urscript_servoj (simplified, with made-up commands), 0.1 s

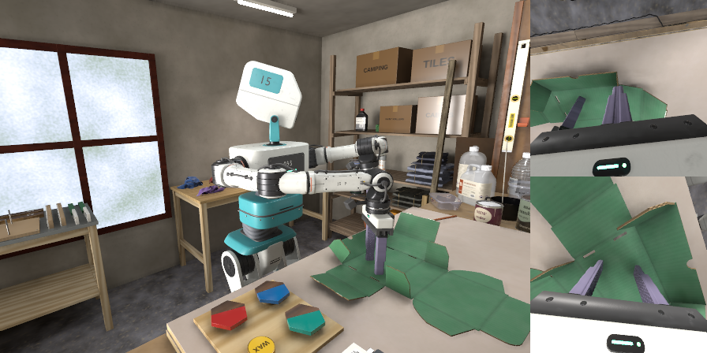R joints 94 9 -93 59 94 -90 2, 565 -49 51, 0 0 -100, -75 66 0, 69. L joints 102 32 -88 103 91 -92 70, 478 108 127, 20 0 -98, 2 100 0, 0. Torso joints 362. Base. Camera 956 -791 502, -75 62 -22, 64 77 -3
right: servoj([1.6389, 0.1498, -1.6186, 1.0278, 1.6488, -1.5686, 0.0324])
right: rq_move(117)
left: servoj([1.7815, 0.5523, -1.5316, 1.7969, 1.5917, -1.6082, 1.2261])
left: rq_move(255)
set_torso([0.362])
set_base([0.000, 0.000, 0.0000])

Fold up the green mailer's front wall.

right: servoj([1.6276, 0.1510, -1.6237, 1.0272, 1.6478, -1.5628, 0.0266])
right: rq_move(116)
left: servoj([1.7677, 0.5138, -1.5347, 1.6760, 1.5680, -1.5982, 1.1435])
set_base([0.000, 0.000, -0.0001])
